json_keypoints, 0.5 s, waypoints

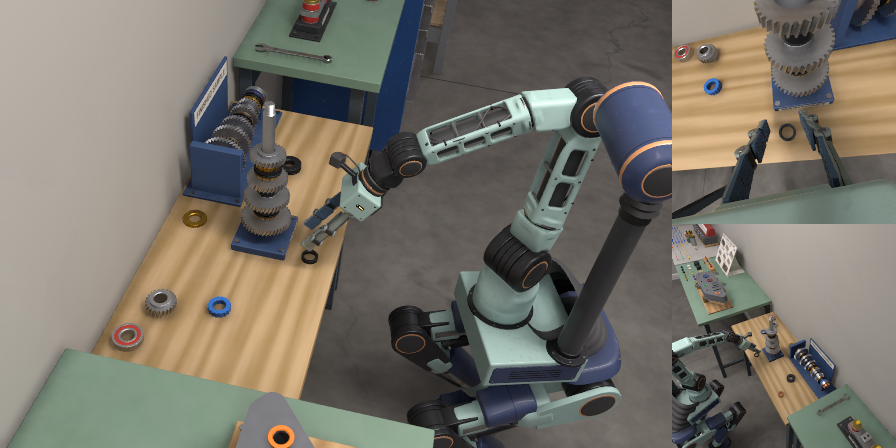R 462 -83 80, 57 -11 -81, -18 -98 0, 53. Base. Camera 639 1014 1136, -15 -72 -68, -99 12 9
{"arm": {"points": [393.7, -70.2, 177.0, 469.2, -47.1, 79.5, 455.7, -119.1, 79.5]}, "base": [0.0, 0.0, 0.000]}

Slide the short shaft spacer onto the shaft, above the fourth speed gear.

{"arm": {"points": [393.2, -66.9, 123.4, 468.8, -43.5, 26.0, 455.6, -115.5, 26.0]}, "base": [0.1, -0.1, 0.000]}
